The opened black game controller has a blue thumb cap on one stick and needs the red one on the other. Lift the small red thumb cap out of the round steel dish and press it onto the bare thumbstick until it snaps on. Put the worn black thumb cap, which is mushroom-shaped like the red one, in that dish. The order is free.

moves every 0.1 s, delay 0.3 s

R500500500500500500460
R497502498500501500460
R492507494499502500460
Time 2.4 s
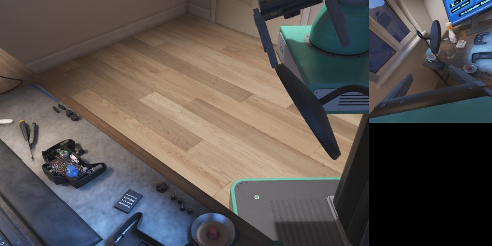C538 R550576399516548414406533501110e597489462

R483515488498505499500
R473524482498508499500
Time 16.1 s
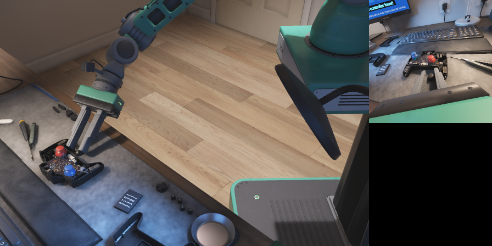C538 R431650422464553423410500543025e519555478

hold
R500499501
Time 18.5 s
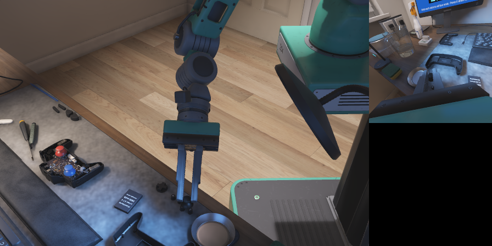C538 R501640368493553416400499508015e536526450

R509504493
hold
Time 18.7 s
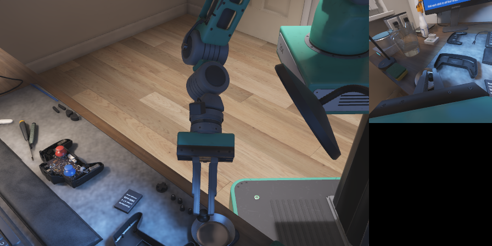C538 R507643364496553416400500505015e537528446

hold
hold
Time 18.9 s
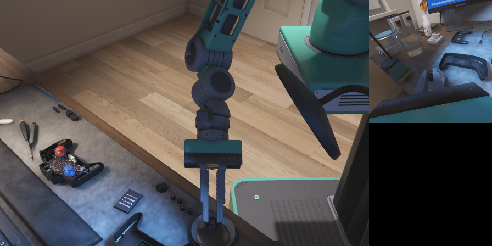C538 R509644362496553415400500504015e537529445

R499504500
R499508500
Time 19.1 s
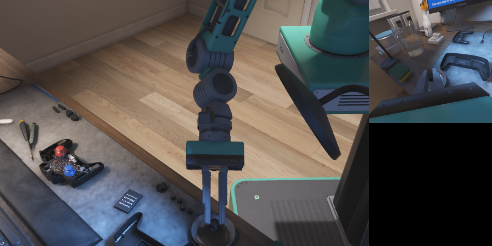C538 R509644362496553415400500504015e537529445

R499511499
R499511499
R499509499
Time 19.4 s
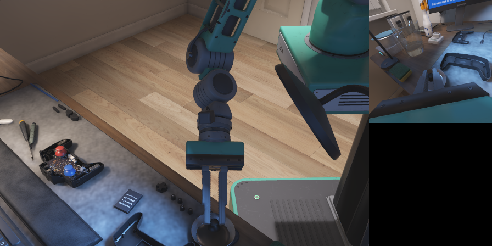C538 R509645362496553415400500504015e536530445

R499507500500500500517
R499504500
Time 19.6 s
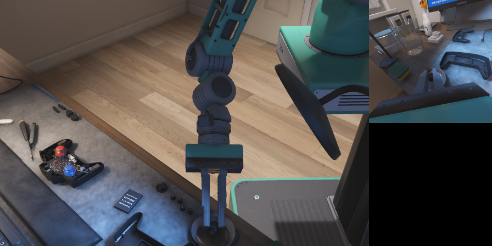C538 R509647361497553415400500504015e536532444

Re504502500
hold
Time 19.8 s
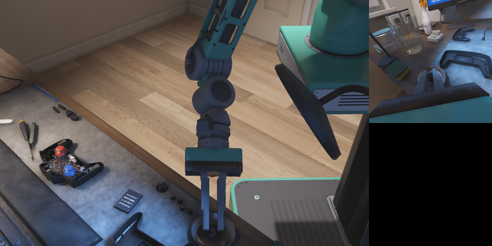C538 R509649361497553415400500504015e535533444

hold
hold
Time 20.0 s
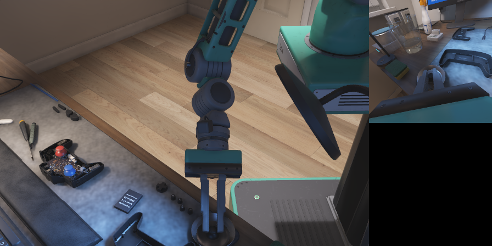C538 R509649361497553415400500504020e535534444

R500499501
R501494504
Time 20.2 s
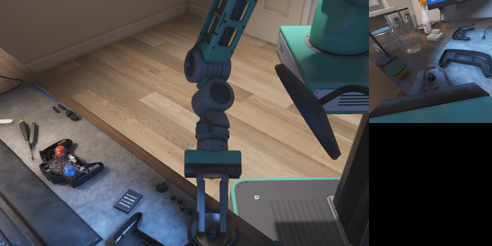C538 R509649361497553415400500504032e535534444

R501488508500500500538
R501478515
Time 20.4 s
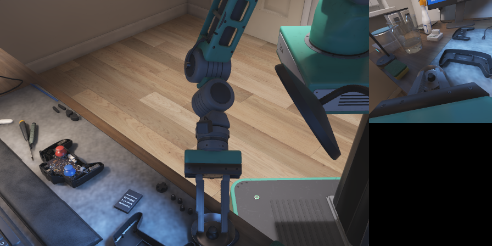C538 R509649361497553415400500504032e535534444

R500469520
R500464523
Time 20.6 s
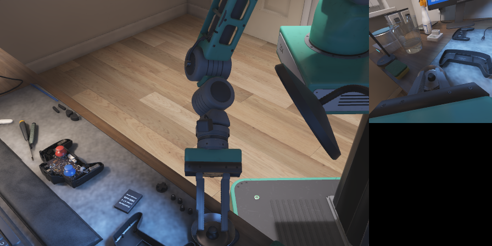C538 R509647363497553415400500504032e536532445

R501465523
R501473518
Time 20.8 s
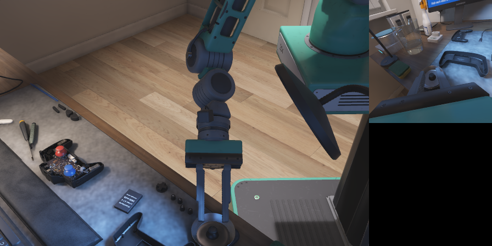C538 R509642366496553415400500505043e538527448

R500481512
R500491506
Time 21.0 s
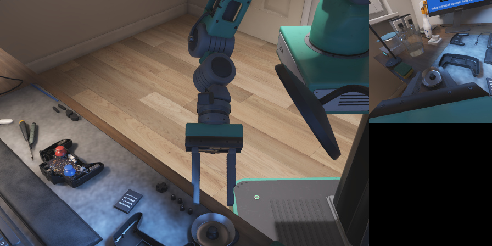C538 R509635371496553415400500505061e541521452

hold
hold
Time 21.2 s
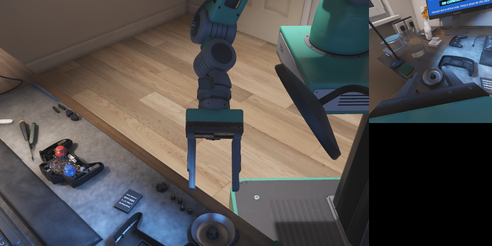C538 R509631373496553415400500505070e543518454

hold
hold
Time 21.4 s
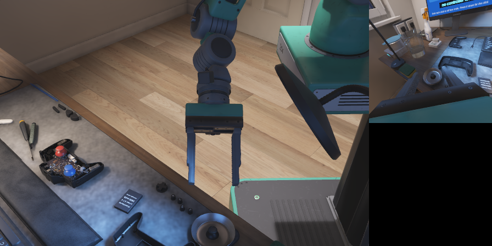C538 R509630374496553415400500504070e543517454

hold
hold
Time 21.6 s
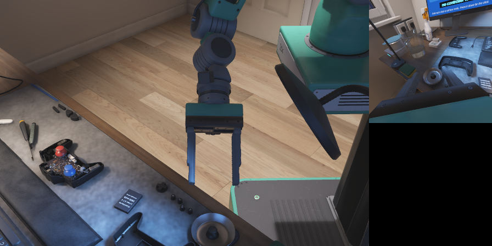C538 R509630374497553415400500504070e543517454

hold
hold
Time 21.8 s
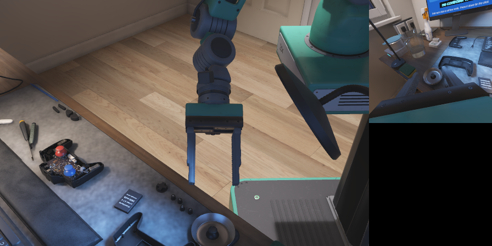C538 R509630374497553415400500504070e543517454

hold
hold
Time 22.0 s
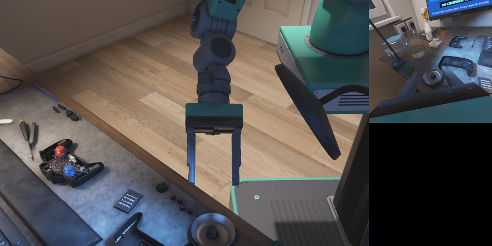C538 R509630374497553415400500504070e543517454

hold
hold
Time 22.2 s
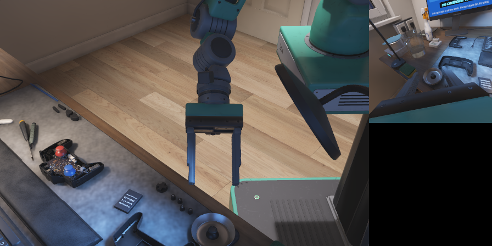C538 R509630374497553415400500504070e543517454

done
